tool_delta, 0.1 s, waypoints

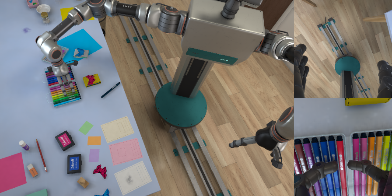R -333 1102 740, 10 99 -4, 39 -8 -92, 15, tips 0 -17 129, 23 98 134, 0 15 131, -23 100 131. L 466 747 258, 0 100 0, -98 0 19, 126, tips 0 76 145, 23 -74 147, 0 -74 147, -23 -74 147. Base. Camera 1115, 10 86 51, 99 -11 0

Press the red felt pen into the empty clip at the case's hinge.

R500500500500500501499t500500499i500504496m500500500r500502499 L500500500 B500500500
